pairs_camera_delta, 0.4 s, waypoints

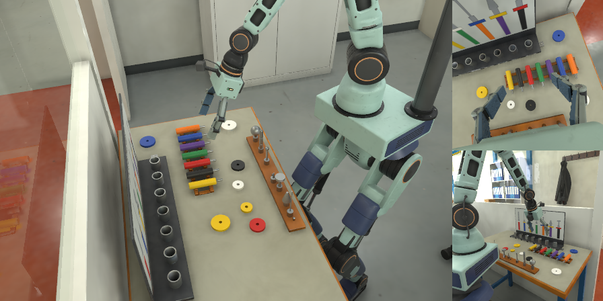R -57 -83 1239, -37 75 54, -23 -64 73, 112. Base. Camera 946, -4 -74 -67

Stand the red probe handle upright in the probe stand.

position x=+4 y=+62 z=+55 rotation rx=+0.1 ry=+0.1 rz=-0.2 grip=-62 | base forward=+0 left=+0 turn_left=+0.0
